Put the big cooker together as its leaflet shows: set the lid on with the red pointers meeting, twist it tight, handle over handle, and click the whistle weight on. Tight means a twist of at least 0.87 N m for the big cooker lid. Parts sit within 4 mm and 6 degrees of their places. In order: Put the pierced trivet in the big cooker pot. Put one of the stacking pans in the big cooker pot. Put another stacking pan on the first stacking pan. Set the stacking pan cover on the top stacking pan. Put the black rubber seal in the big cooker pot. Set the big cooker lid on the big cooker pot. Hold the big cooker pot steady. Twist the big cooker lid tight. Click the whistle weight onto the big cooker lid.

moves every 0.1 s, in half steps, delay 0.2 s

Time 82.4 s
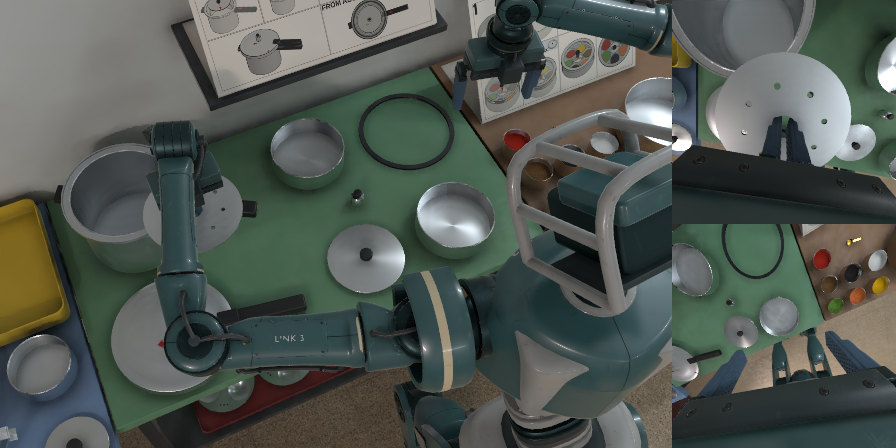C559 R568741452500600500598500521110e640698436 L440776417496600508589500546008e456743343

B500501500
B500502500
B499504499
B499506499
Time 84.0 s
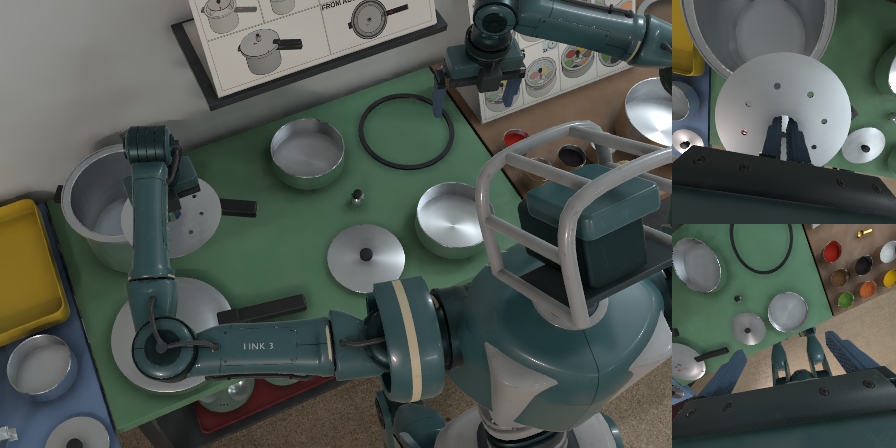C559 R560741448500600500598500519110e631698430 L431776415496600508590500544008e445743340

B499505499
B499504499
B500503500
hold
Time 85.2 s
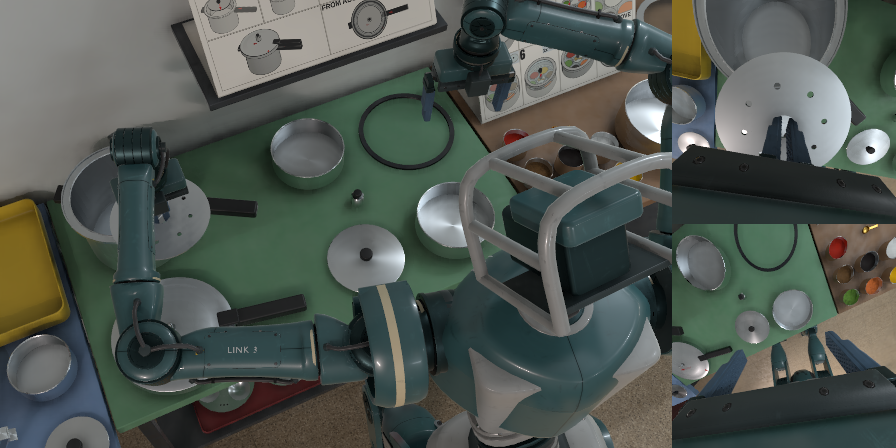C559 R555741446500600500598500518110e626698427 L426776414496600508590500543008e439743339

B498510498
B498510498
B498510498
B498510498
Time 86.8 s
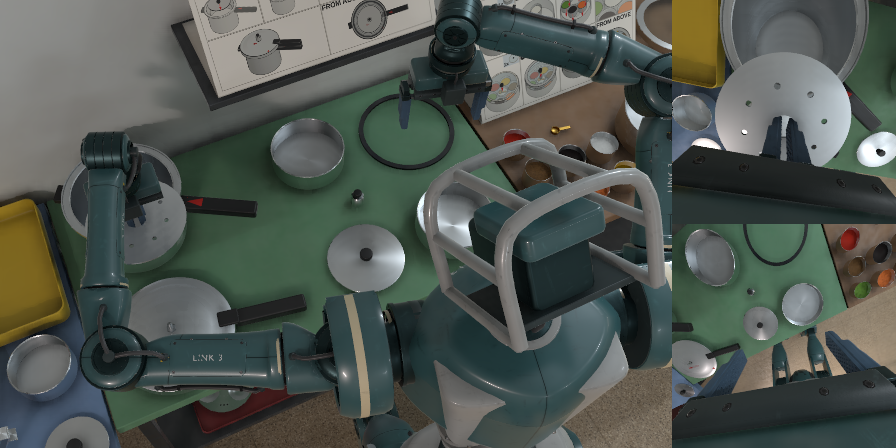C559 R546741441500600500599500516110e617698422 L416776412496600508591500542008e429743337

hold
hold
hold
hold
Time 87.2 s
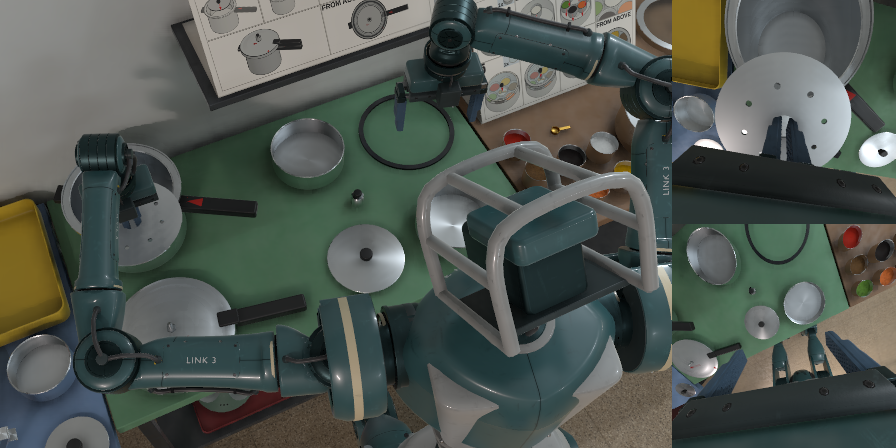C559 R544741440500600500599500516110e615698420 L415776411496600508591500542008e427743336

hold
L494504511
L488510526
L481516543
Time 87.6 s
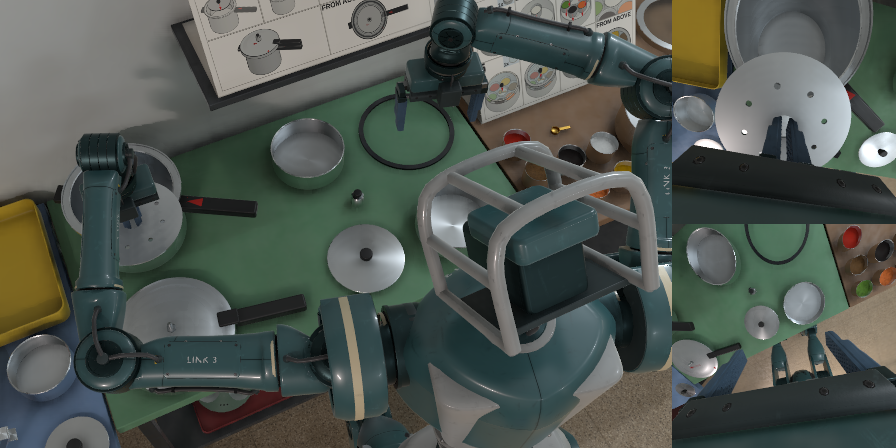C559 R545741441500600500599500516110e615698421 L415776411496600508591500542008e427743336

L471520559
L466524569
L463528577
L466526572
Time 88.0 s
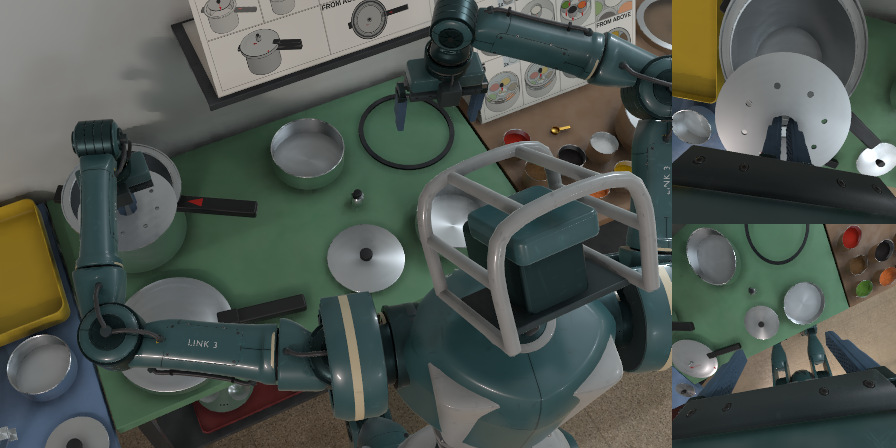C559 R545741441500600500599500516110e615698421 L409780424497600508591500542008e427741348

L471522563
L478514546
L485508531
L492504514
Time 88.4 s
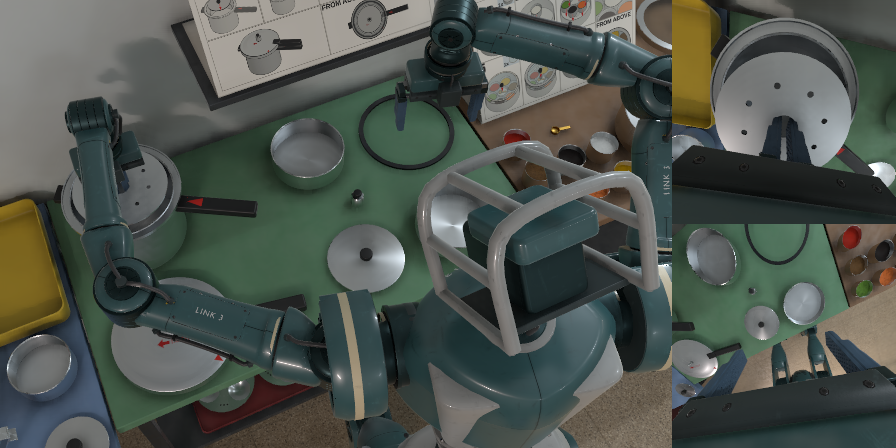C559 R545741441500600500599500516110e615698421 L403785436497600508591500542008e430740361

hold
hold
L500498500
hold
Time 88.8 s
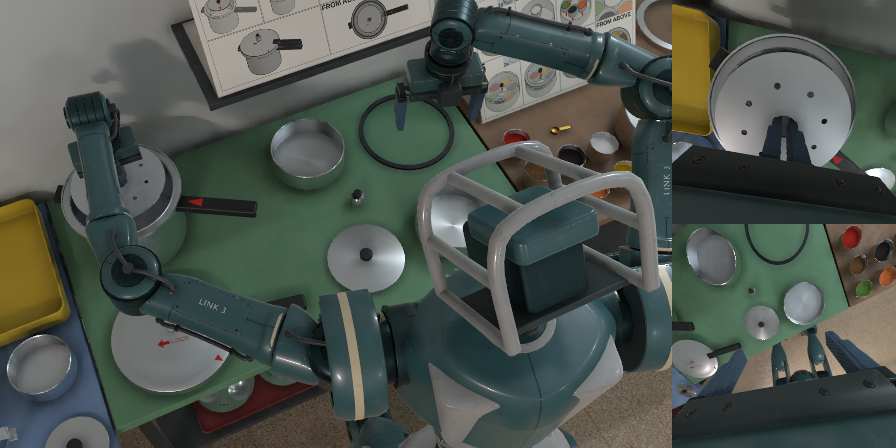C559 R545741441500600500599500516110e615698421 L402786439497600508591500542008e431740365

hold
L499498502
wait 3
L500514497
L501532496501500498500
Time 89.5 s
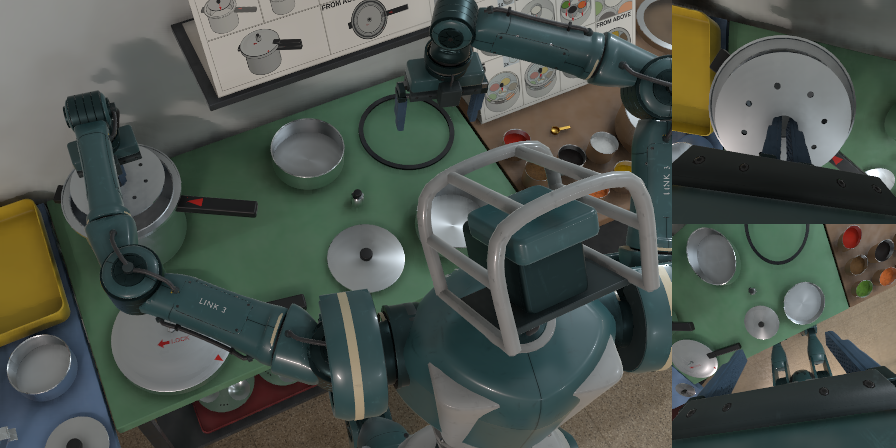C559 R545741441500600500599500516110e615698421 L402786439496600508591500542008e431740366

L501554496
L501570498
L501590498
L500602500e499522502
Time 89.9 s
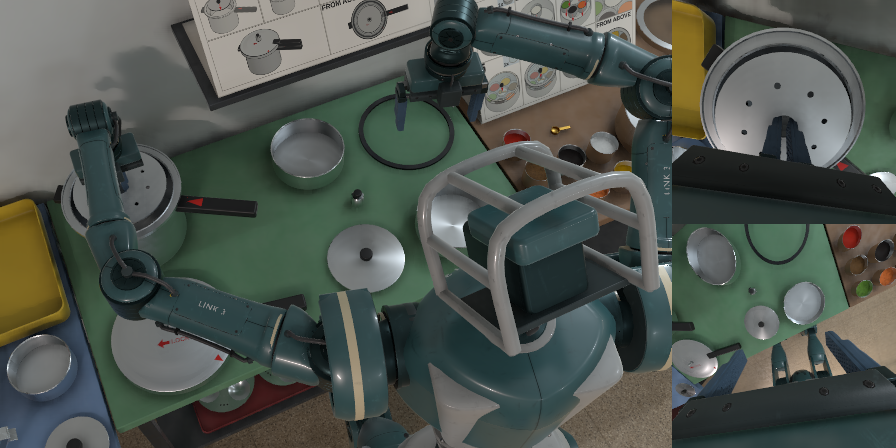C559 R545741441500600500599500516110e615698421 L402792438497600509591499542008e431743364

L500602500
L500594500
L503574500
L503552500
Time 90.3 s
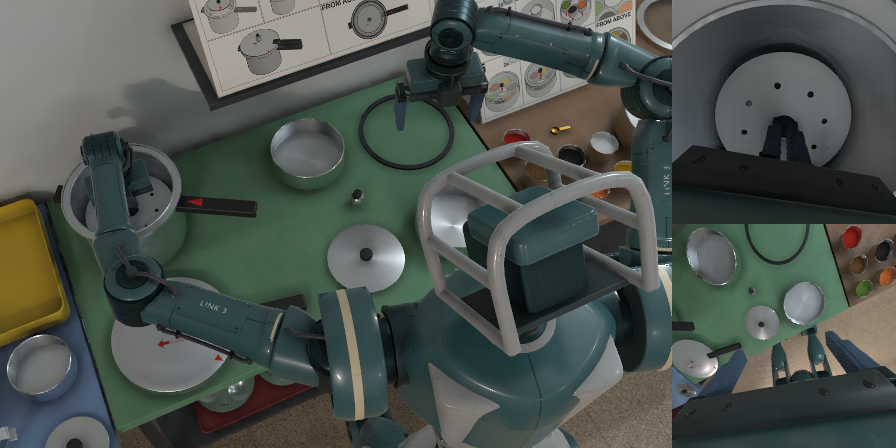C559 R545741441500600500599500516110e615698421 L402813438497600508591499542008e431748365

L500532500
L500520500
L500508500
L500502500
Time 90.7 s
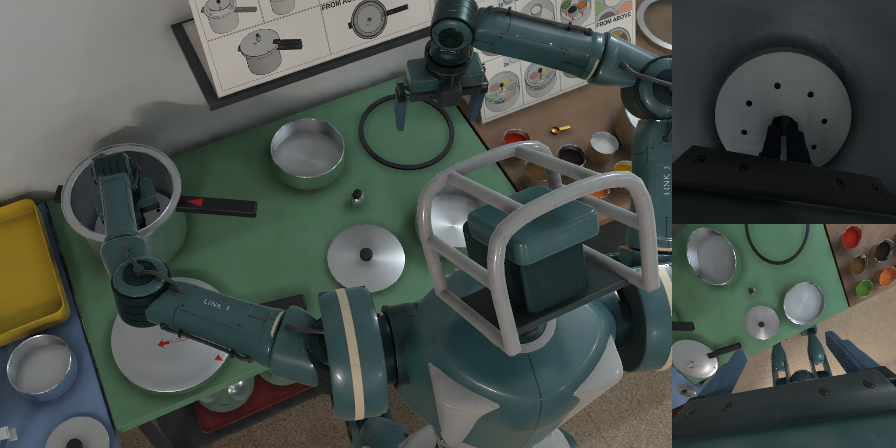C559 R545741441500600500599500516110e615698421 L402825438497600508591499542008e432752367

hold
hold
hold
L500500500500500500495
hold
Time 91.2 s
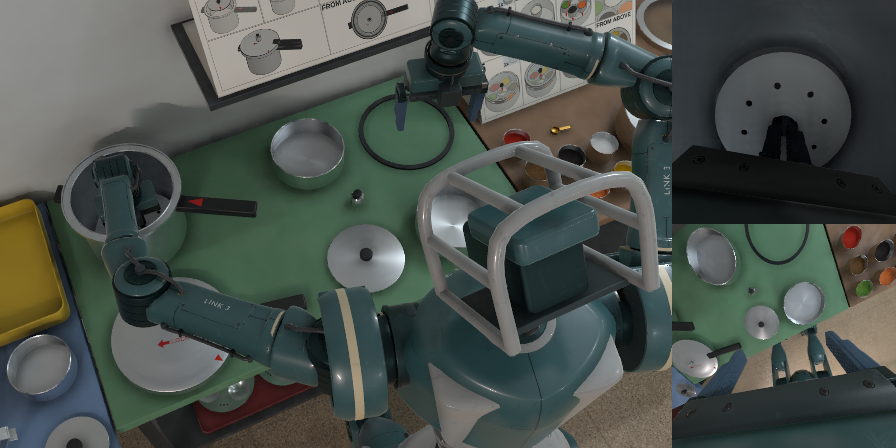C559 R545741441500600500599500516110e615698421 L402826438497600509591499542008e432753367

hold
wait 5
L501502498
hold
hold
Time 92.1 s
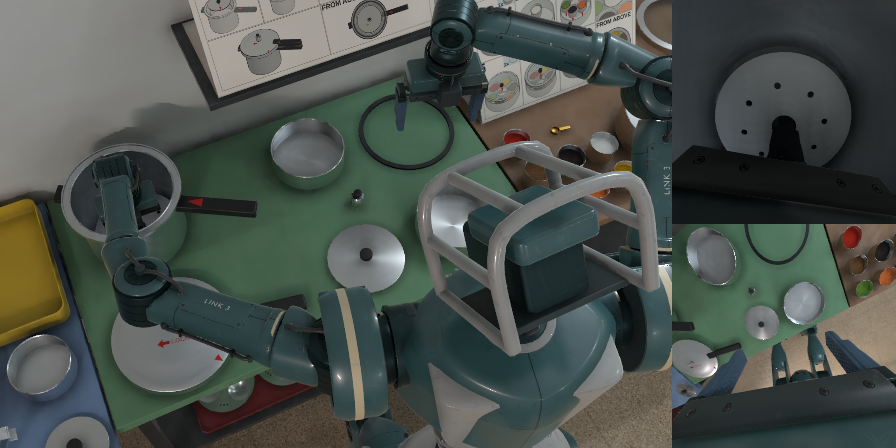C559 R545741441500600500599500516110e615698421 L402826438497600509591499542000e432753367

hold
L498484499
L500462497
L501436498
L500416500
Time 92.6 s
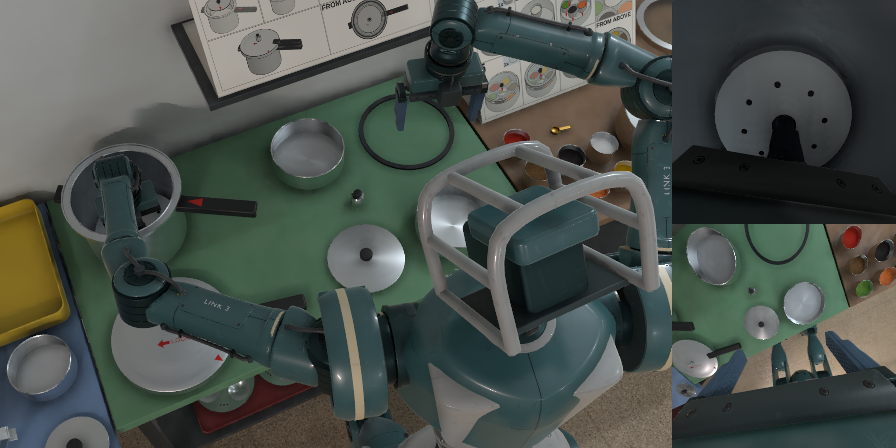C559 R545741441500600500599500516110e615698421 L402826438497600509591499542000e432752367

L499400502
L499394502
L500398500
L503408500
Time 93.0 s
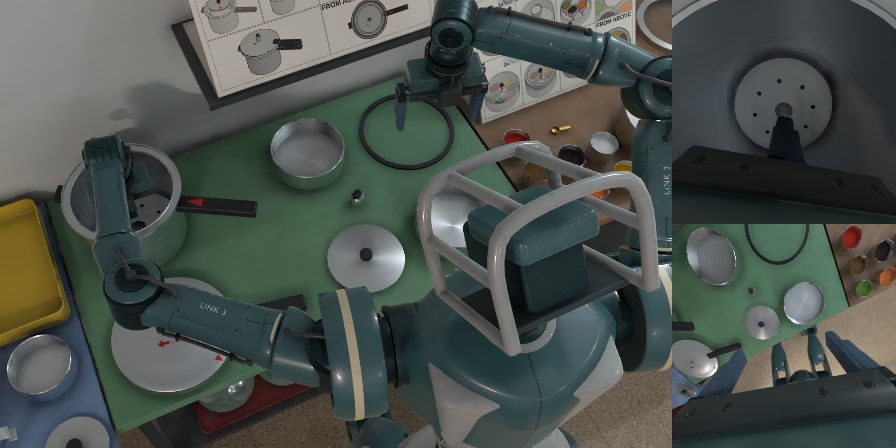C559 R545741441500600500599500516110e615698421 L402806438497600509591499542000e430746363

L507430498
L516454495
L540472487
L567482480
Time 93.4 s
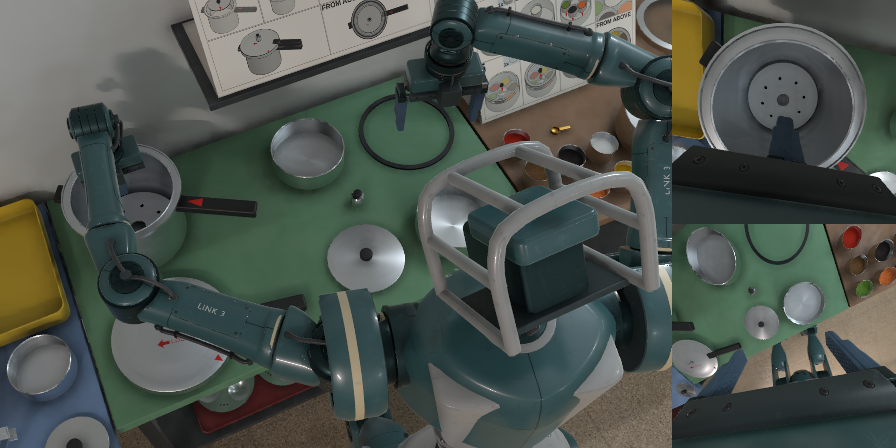C559 R545741441500600500599500516110e615698421 L403789438497600509591499542000e430742363

L587490473
L600492470500500500507
L607496467e494496461
L608498468500500500505
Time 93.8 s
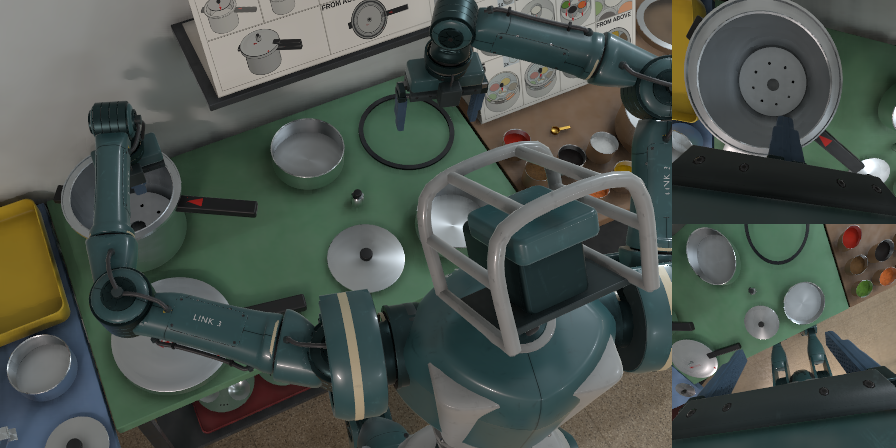C559 R545741441500600500599500516110e615698421 L415785434497600509591499542000e428741356

L608500468
L609502471500500497505
L609504471
L610508472498500499503
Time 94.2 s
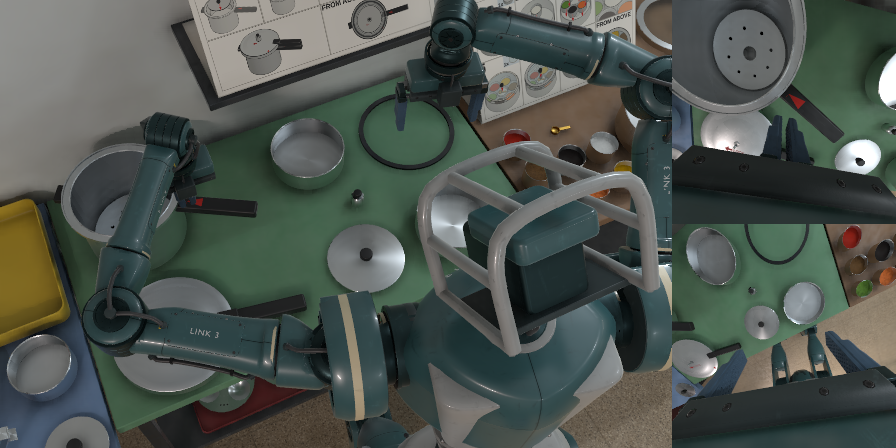C559 R545741441500600500599500516110e615698421 L438784427496599509591500541007e427741349

L611514475
L608520478500500497504
L608528483
L606536489500500500503e515492561
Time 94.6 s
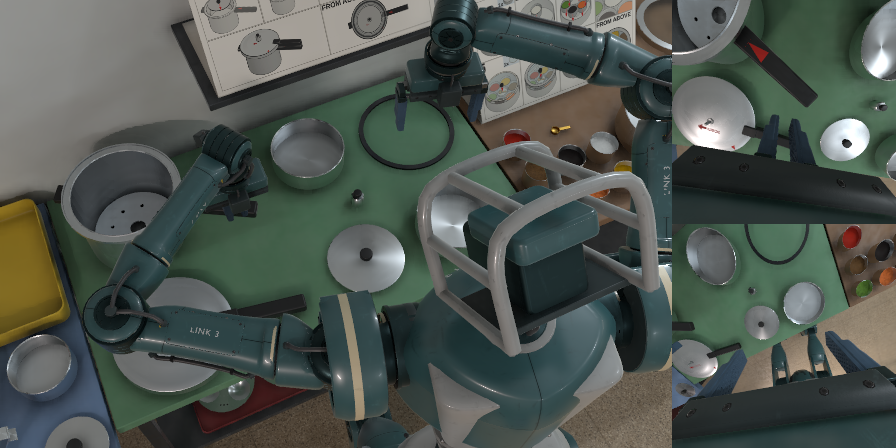C559 R545741441500600500599500516110e615698421 L464786421496600509591500541019e428741353

L604544497e521492575
L602544504501500498503e526494579
L602542504
L605538503
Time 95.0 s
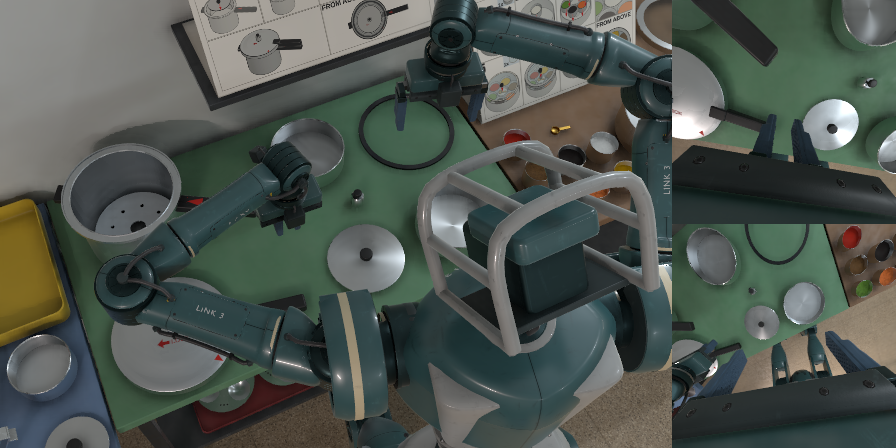C559 R545741441500600500599500516110e615698421 L486794419496600509591500542025e432740368

L606534501498500499500
L606532501497500498500
L606532501497500498500
L606532504497500498500e581512585
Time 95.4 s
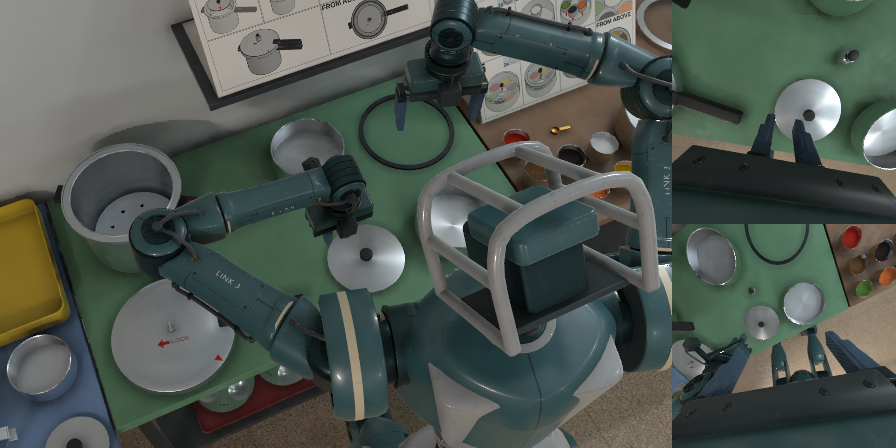C559 R545741441500600500599500516110e615698421 L506801419497600508591500542025e440741384

L604532515494500498500e589514578
L597532530494502498500e586520566
L584526548495502496500e578518553
L567516560495500496500
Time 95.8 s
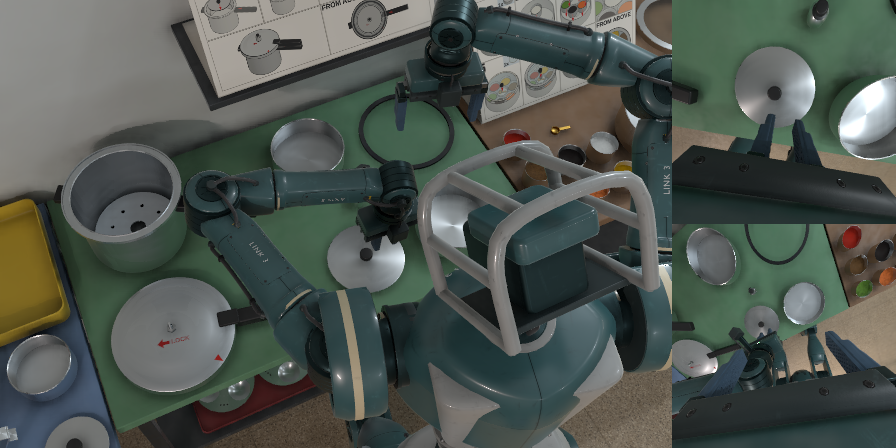C559 R545741441500600500599500516110e615698421 L529808421498600505591500542025e458744402

L545506553497500498500
L527502537497500498500
L512500521
hold
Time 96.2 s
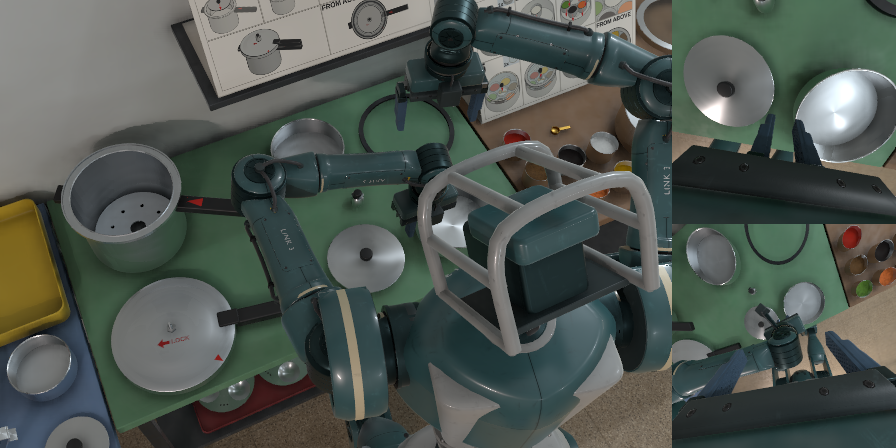C559 R545741441500600500599500516110e615698421 L544812431499600500591501541025e473747411

hold
hold
L500514503501500498496
L502528507501500496495
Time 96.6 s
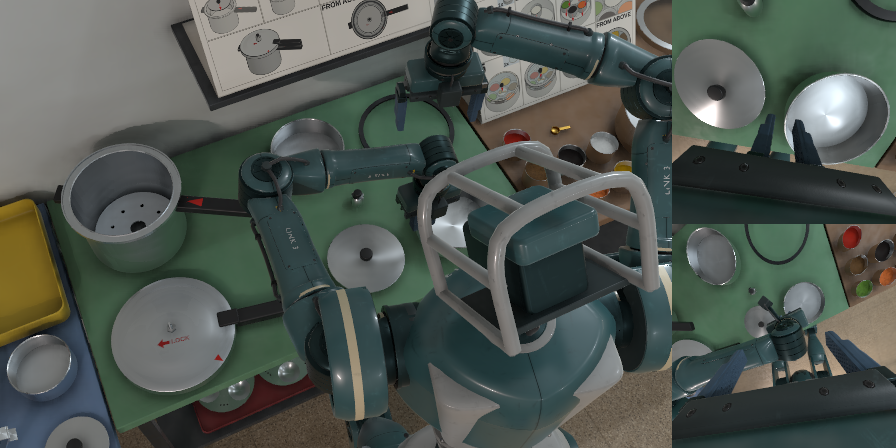C559 R545741441500600500599500516110e615698421 L545812434500600500591500541025e475748412

L501536506501500496500
L500530503
L500518500
hold
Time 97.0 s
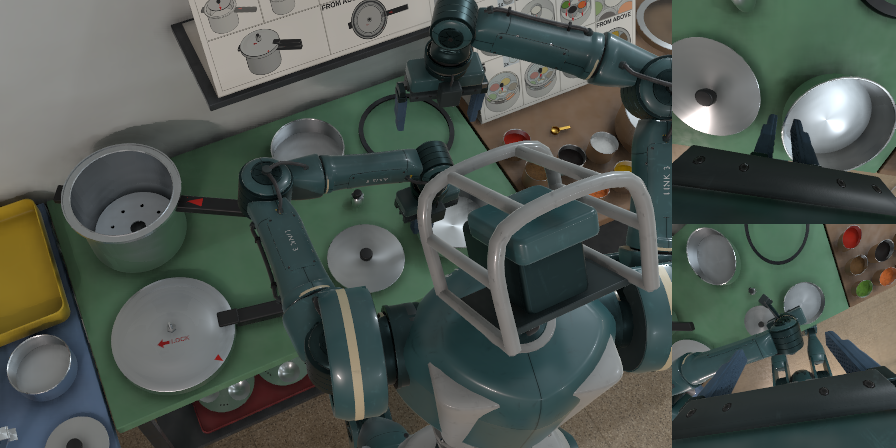C559 R545741441500600500599500516110e615698421 L545818435502600500591498542020e474751412

hold
L500500500500500500479
hold
hold
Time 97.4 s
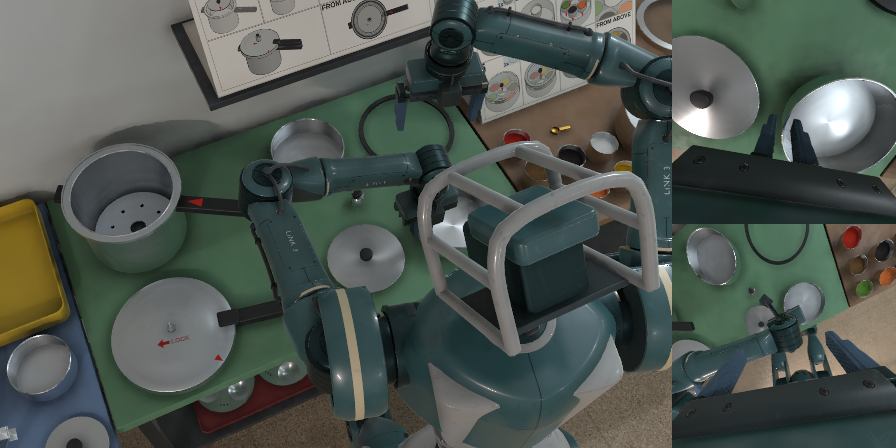C559 R545741441500600500599500516110e615698421 L546819435502600500591498542016e474752412

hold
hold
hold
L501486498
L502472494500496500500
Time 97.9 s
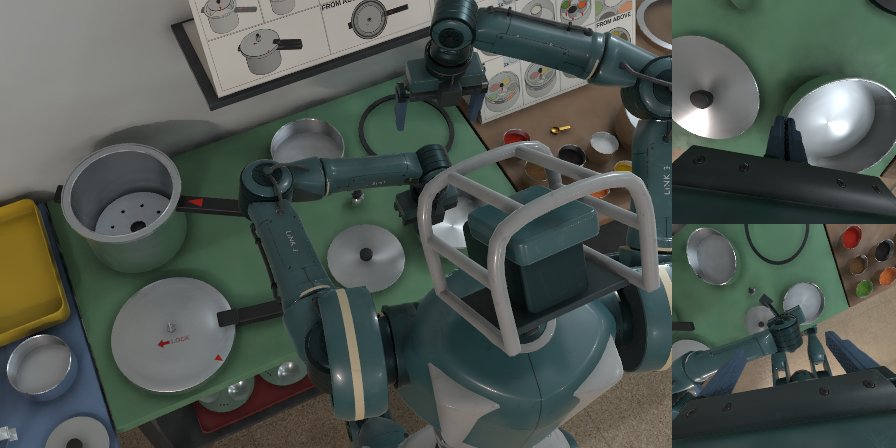C559 R545741441500600500599500516110e615698421 L546819435502600500591498542003e475752412

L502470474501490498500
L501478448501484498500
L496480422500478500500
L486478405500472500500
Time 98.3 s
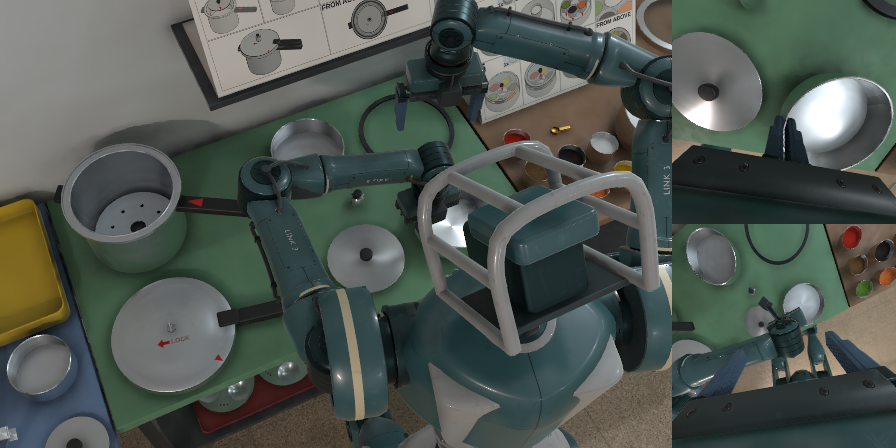C559 R545741441500600500599500516110e615698421 L546814431503600501589497546004e473749411

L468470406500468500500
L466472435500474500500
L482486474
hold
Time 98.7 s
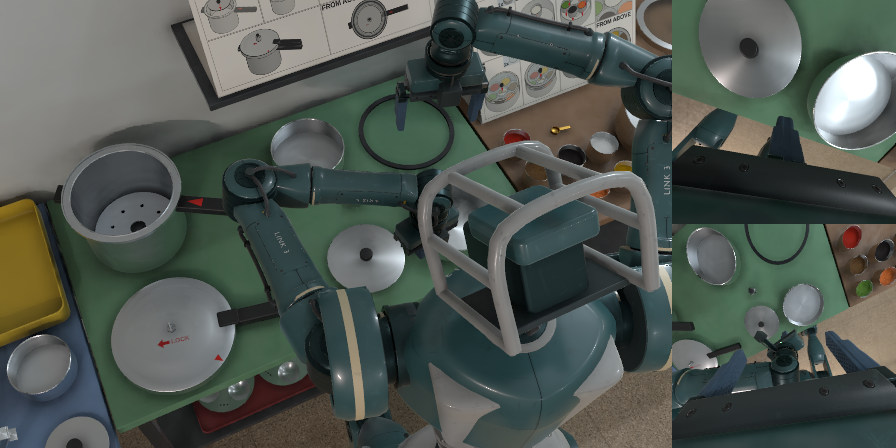C559 R545741441500600500599500516110e615698421 L543810414502600502579497561000e467748408

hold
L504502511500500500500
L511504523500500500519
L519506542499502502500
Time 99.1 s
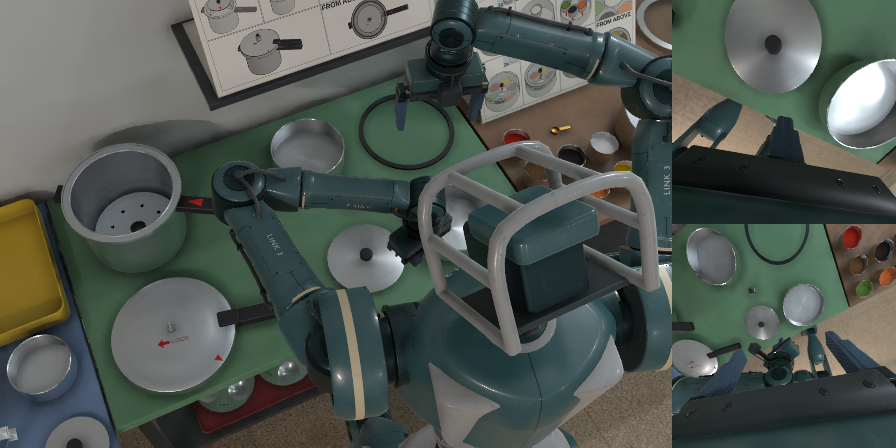C559 R545741441500600500599500516110e615698421 L540808411502600502576497565000e465747407

L524508555498502503526
L525510561
L524510558499502502500
L519508544499502502500
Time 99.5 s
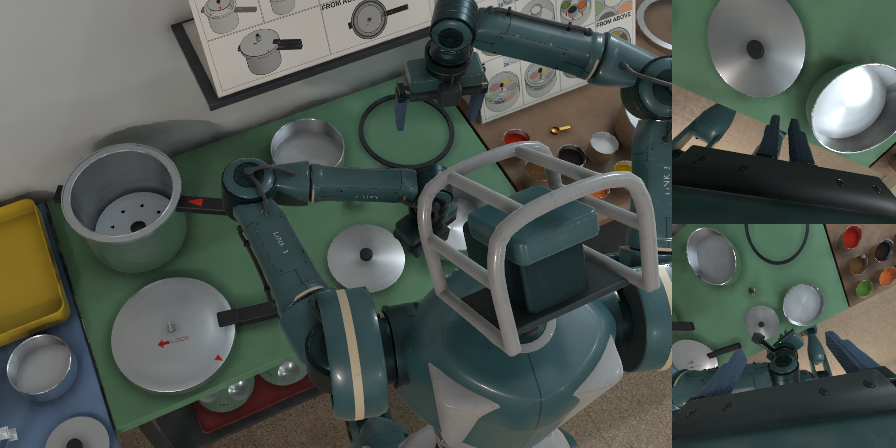C559 R545741441500600500599500516110e615698421 L544809421501600500576499564023e471748411

L514504528
L506502515
hold
hold
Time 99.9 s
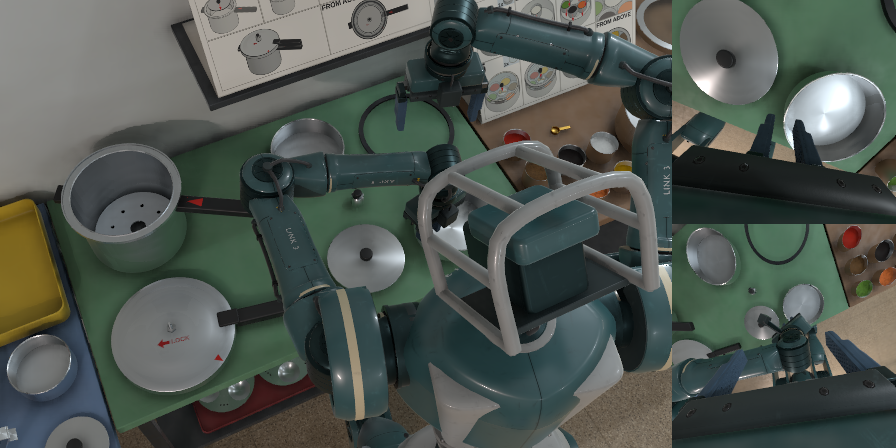C559 R545741441500600500599500516110e615698421 L548811429500600499577500564026e476749412

hold
L498510499501500498497
L497520498501500498495
L497530498501500498500
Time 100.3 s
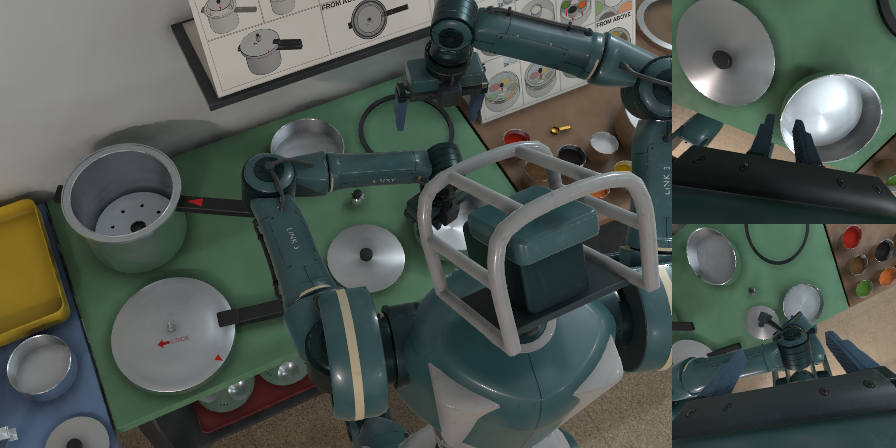C559 R545741441500600500599500516110e615698421 L548811429500600500577500564026e476749413

L498532499502500497500
L498530499
L500522500
L502512501
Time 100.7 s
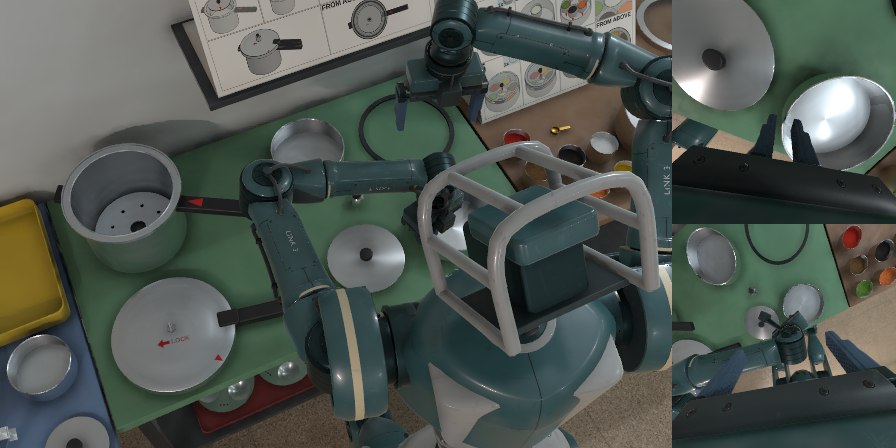C559 R545741441500600500599500516110e615698421 L548818429502600501577498564021e474753412

hold
hold
L500500500498500499479
hold
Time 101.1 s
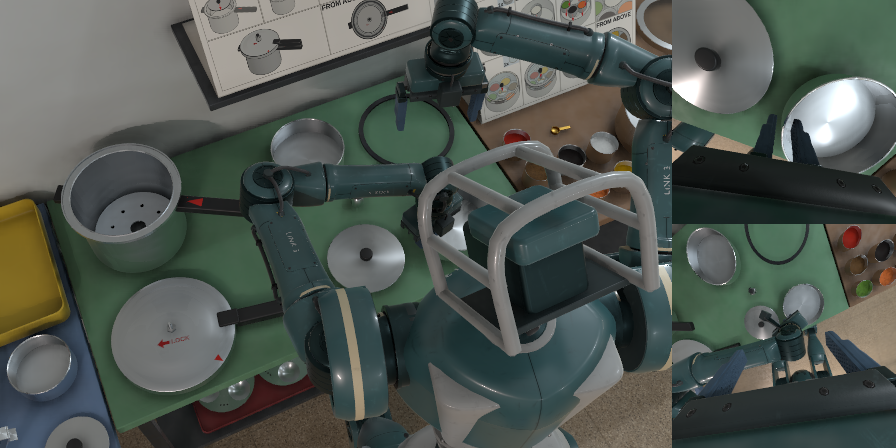C559 R545741441500600500599500516110e615698421 L548819429502600501577498564021e475753412

L500500500500500500500
hold
hold
hold
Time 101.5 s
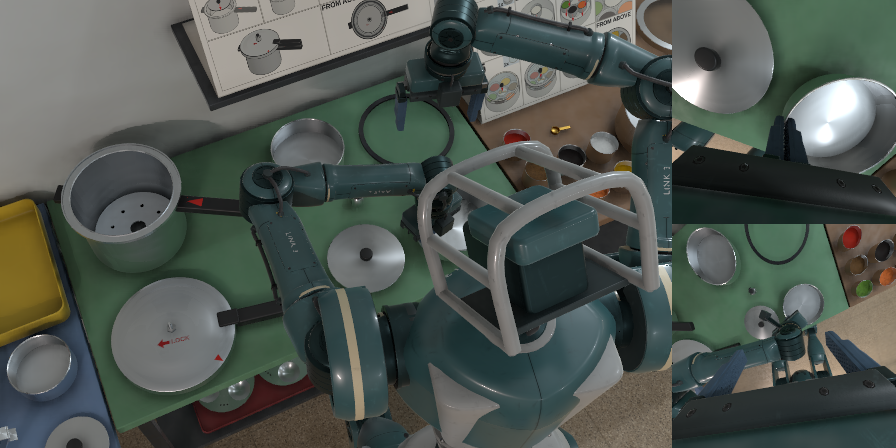C559 R545741441500600500599500516110e615698421 L548819429503600501577498564003e475754412

L498484499
L496470495500496500500
L488460476500488500500
L473458455500478500500
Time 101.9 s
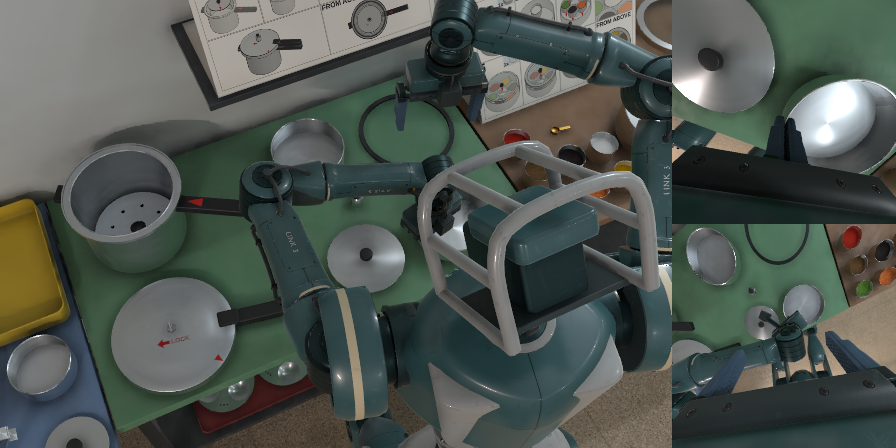C559 R545741441500600500599500516110e615698421 L547816429502600500576498565003e474752412

L456456438501470498500
L446454428500466500500
Re500500500 L434452428500462500500e432468457
L425452440500462500500e428466446
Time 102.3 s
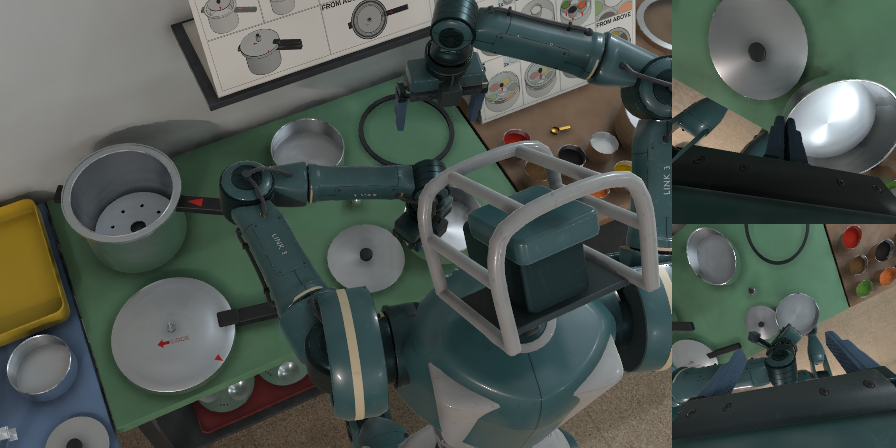C559 R545741441500600500599500516110e615698421 L541809419502600501564497577003e468749409

L415450460499462502500
L407450481497462500500
L403450500498462499500
L402450514500462500500
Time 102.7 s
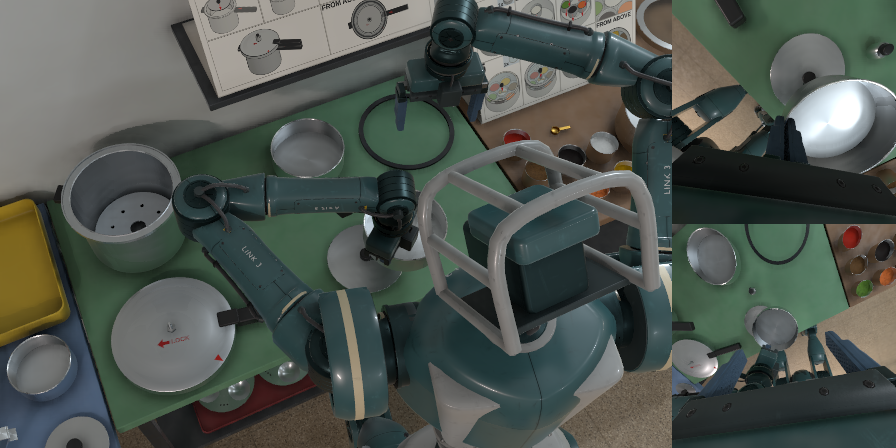C559 R545741441500600500599500516110e615698421 L524798407501600501541498591003e452742398

L405448521500462503500
L405444521499462502500
L404446516500462500500
L403450513502462501500
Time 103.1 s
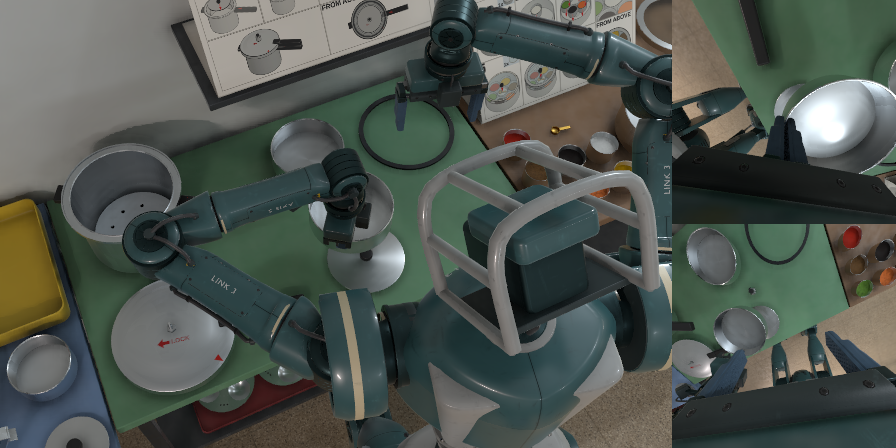C559 R545741441500600500599500516110e616698421 L501786411501600501510499599003e435738375

L400456513500462503500
L396464515499462502500
L395474517500462500500
L394482519502462501500
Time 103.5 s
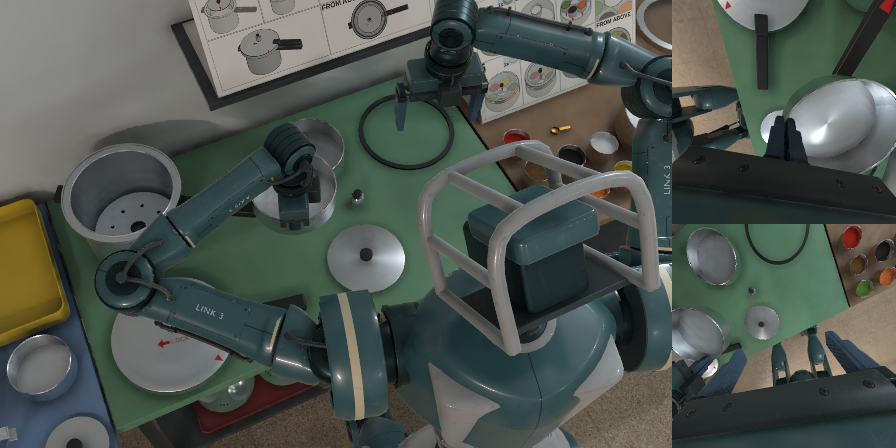C559 R545741441500600500599500516110e615698421 L483777413500600501485499599003e431738363

L392488522502462501500
L392492525500464503500
L392496525500464503500
L392498525500462503500
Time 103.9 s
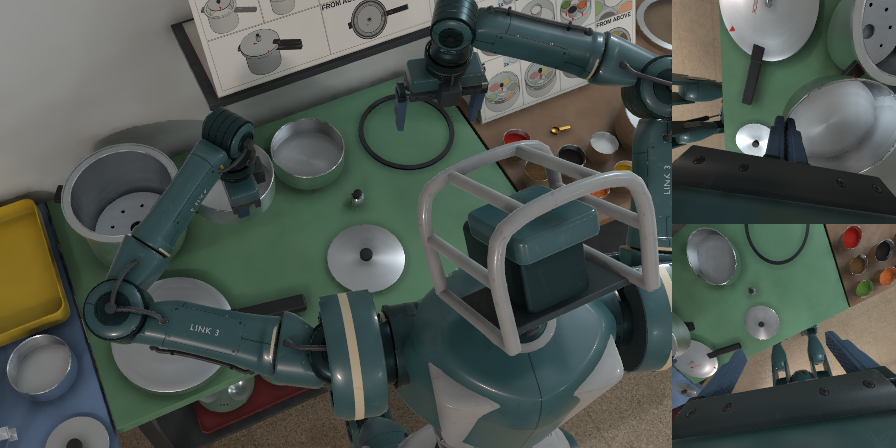C559 R545741441500600500599500516110e615698421 L460774417501600500458500591003e428740353

L391502526502462501500e501494498
L394506529502462501500
L399506529500464503500
L407512525500466503500
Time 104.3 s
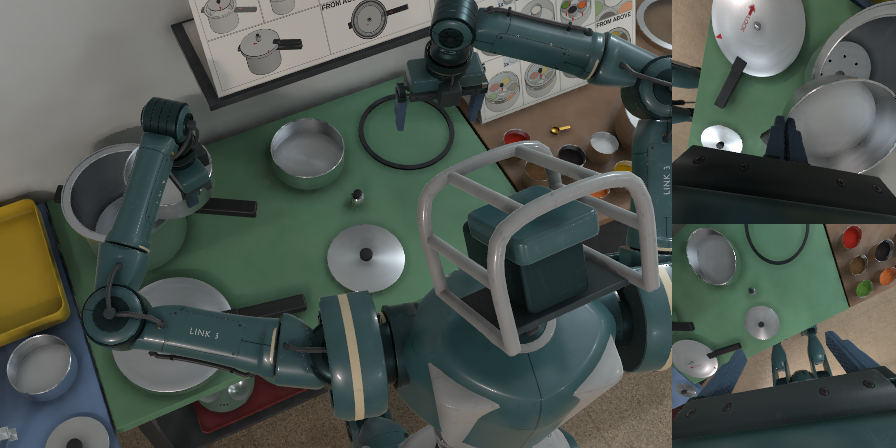C559 R545742441500600500599500516110e615698421 L436774422501600500435500576003e428740351

L428518519500474503500
L455524514500484503500
L478540509500492503500
L495554504
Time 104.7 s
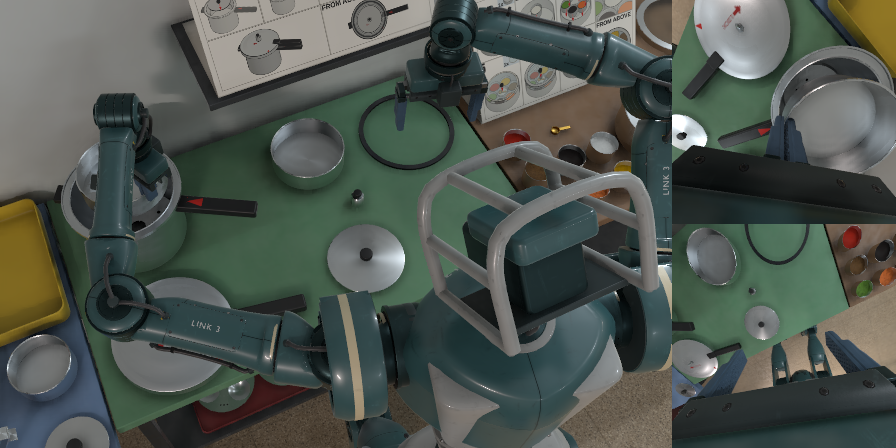C559 R544741441500600500599500516110e615698420 L418778427501600500419501559003e428740355

L500552500
L500538500
L500520500
L502506501
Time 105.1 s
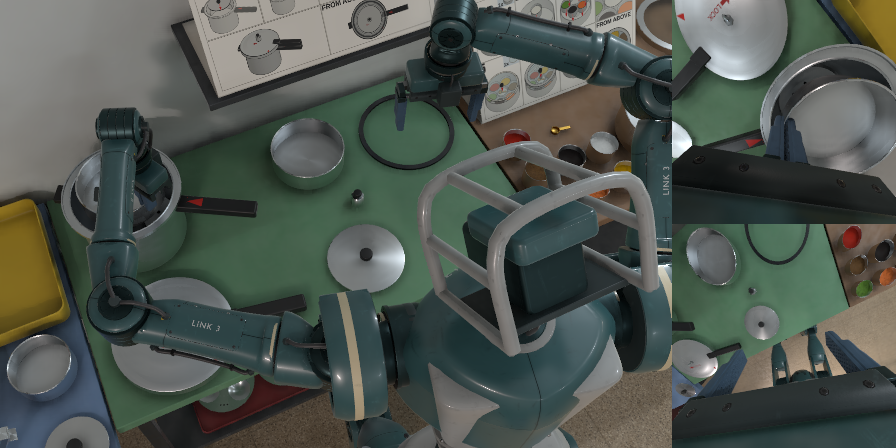C559 R544741441500600500599500516110e615698420 L417788427500600500419500558003e428743354

hold
hold
hold
L498512499503500500500
L497528498504500498500
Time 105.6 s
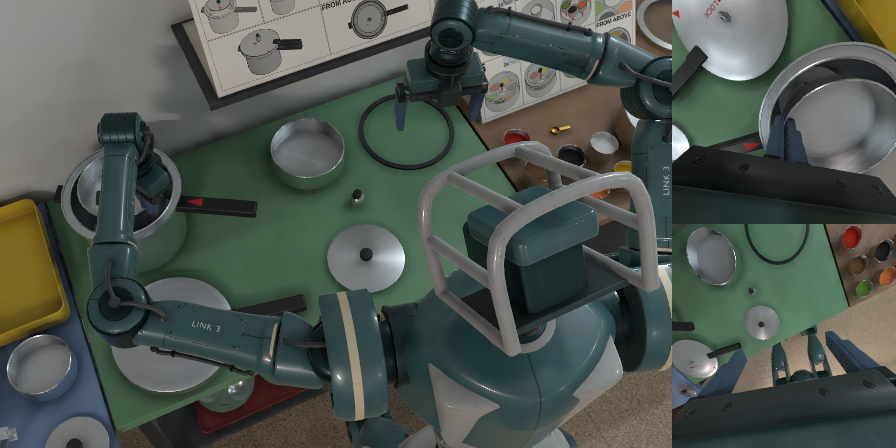C559 R545741441500600500599500516110e615698421 L417789427500600500419500558003e428743354

L498546496
L498558499
L500568500502500501500
L500570500
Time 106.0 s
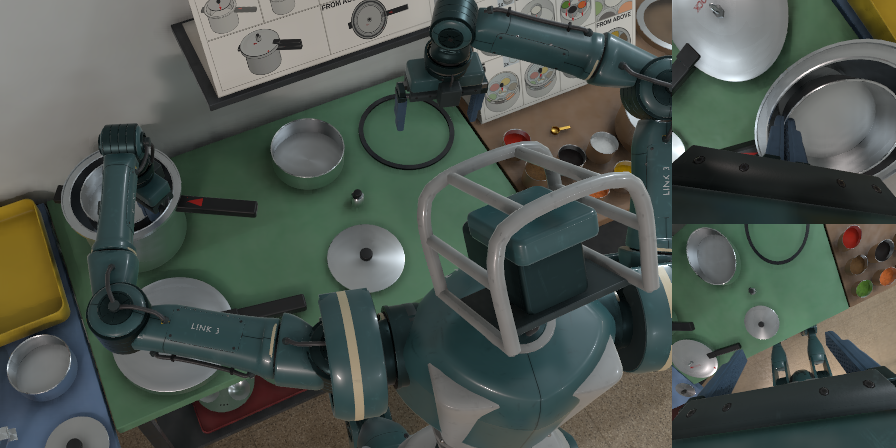C559 R545741441500600500599500516110e615698420 L417798427501600501419500558003e428745352

L500556500500500500500
L500536500498500496500
L500522500495500494500
L500516500491500488500
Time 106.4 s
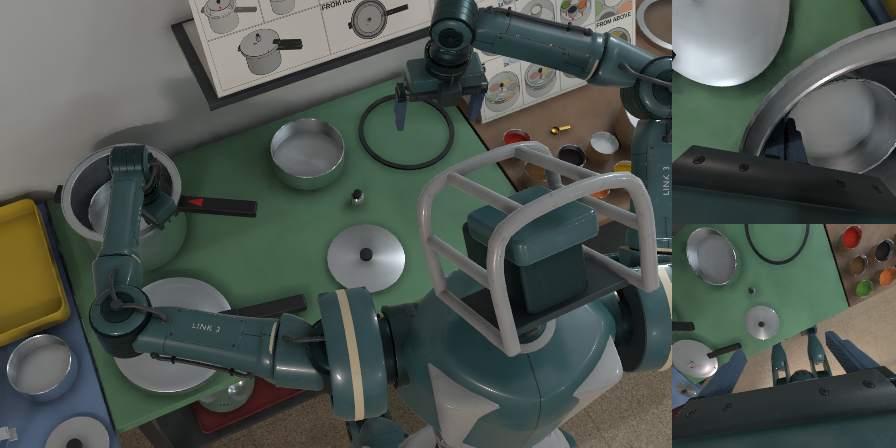C559 R544741441500600500599500516110e615698420 L417810427502600501419502558003e428748353

L503512500489500484500
L503510500486500482500e508498536
L502512497482500477500
L501512498482500477500
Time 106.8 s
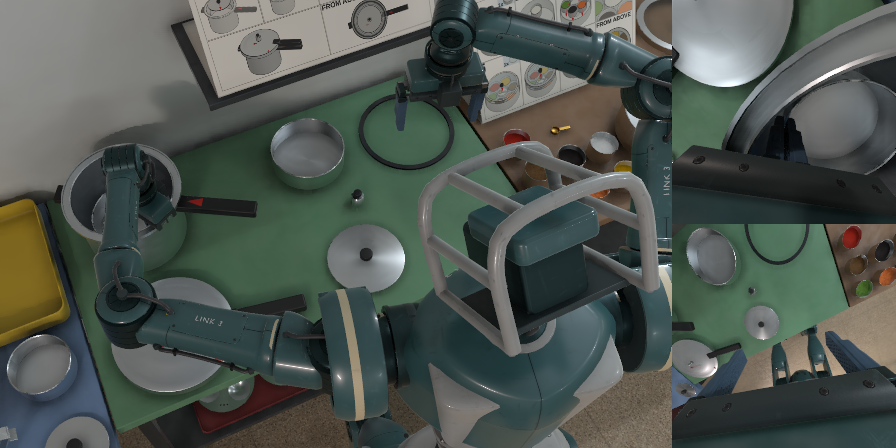C559 R545741440500600500599500516110e615698420 L417813427512599494419514557004e429749359

L501510498484500481500
L502506497488500486500
L502504497
hold
